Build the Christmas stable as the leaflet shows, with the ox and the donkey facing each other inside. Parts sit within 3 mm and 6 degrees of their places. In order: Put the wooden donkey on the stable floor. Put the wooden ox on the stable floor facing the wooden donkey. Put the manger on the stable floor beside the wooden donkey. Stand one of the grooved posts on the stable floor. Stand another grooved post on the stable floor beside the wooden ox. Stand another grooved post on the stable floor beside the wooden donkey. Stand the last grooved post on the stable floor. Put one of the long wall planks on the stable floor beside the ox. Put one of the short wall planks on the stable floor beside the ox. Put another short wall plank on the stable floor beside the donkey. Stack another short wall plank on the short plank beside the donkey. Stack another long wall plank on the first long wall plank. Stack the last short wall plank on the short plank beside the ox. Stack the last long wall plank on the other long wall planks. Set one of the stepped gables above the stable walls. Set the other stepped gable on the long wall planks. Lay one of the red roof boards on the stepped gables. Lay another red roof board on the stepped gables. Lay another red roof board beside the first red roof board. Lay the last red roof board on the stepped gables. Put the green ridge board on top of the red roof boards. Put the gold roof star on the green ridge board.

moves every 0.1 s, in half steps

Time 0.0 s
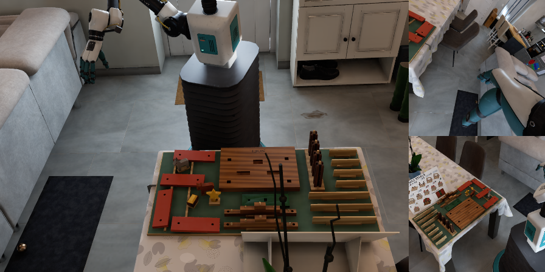C541 R368735630500600500460500408096t515488623i521606624m504606625r487607622l472604602e388671732

R503496500
hold
Ri501500500r500489501l500498501
Ri502500500m501500500r500458494l502476507
Rm502500500r502436467l506446496
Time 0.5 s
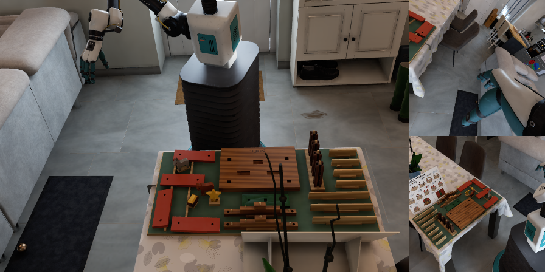C541 R368735630500600500460500408096t515488623i522605624m504606625r487579621l473590608e388670732

Rm502500500r503448447l507438468
Ri501500500r502475456l504461454
Rl502488462
hold
Rr500501495l501500494
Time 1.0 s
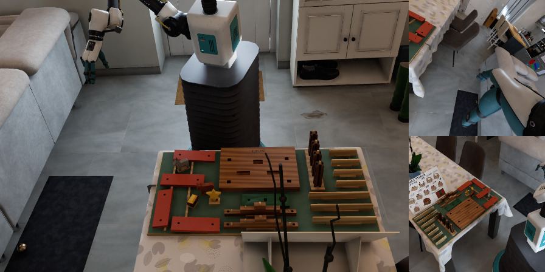C541 R368735630500600500460500408096t515488623i524605624m506606625r490539571l479539561e388670732

R504492501r500500498l500500498
R503484503r500500498l500500499e496494504
R503470503499500501500r500500498e499480504
R503458503r500500498e501462501
R504452501e507448498
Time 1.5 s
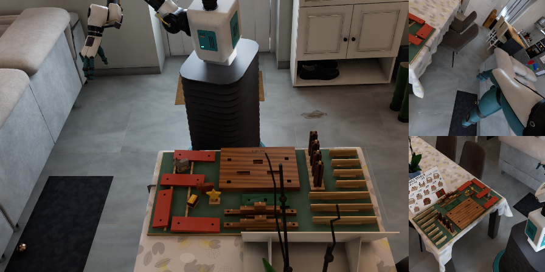C541 R368729630500600500461500408096t515488623i524605624m506606625r490540567l479539560e389665732

R504444501r500501499e513436495
R504442501e517434494
R503446500e513442495
R501452499e506450497
R501454499e503450497
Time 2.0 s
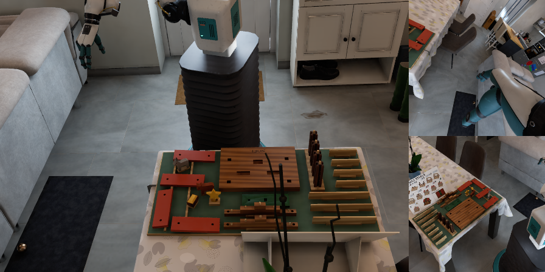C541 R368716630500600500461500408096t515488623i524605624m506606625r490540566l479539560e394648730

R503452500e503448497
R504448498e507444495
R504450498e503450497
R503450500e501452499
R503452500e501452499
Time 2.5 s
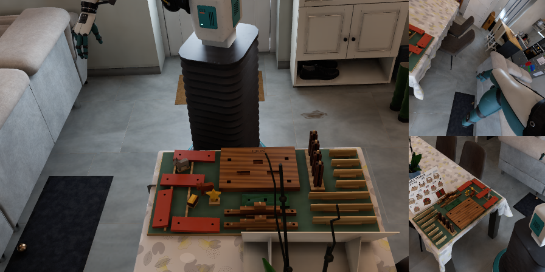C541 R368705630500600500461500408096t515488623i524605624m506606625r490540566l479539560e396634729

R501452499e503452497
R501452499e503452497
R503452497e501454499
R504454498e499454499
R503454500e497454497
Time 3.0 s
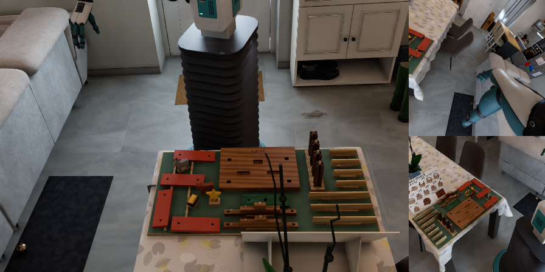C541 R368694630500600500461500408096t515488623i524605624m506606625r490540566l479539560e398620727

R501454499e496456499
R501454499e496456499
R503456497e496456499
R504456498500500500500e494458500
R503462500e487464502
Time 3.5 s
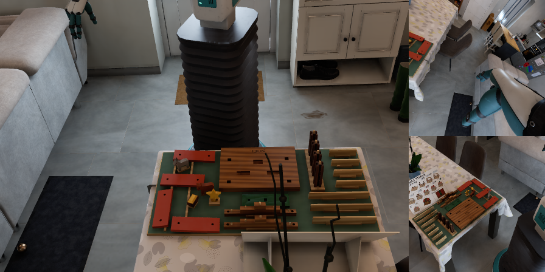C541 R368682630500600500461500408096t515488623i524605624m506606625r490540566l479539560e399608726

R501472499e486474504
R501486499e487490502
hold
hold
hold
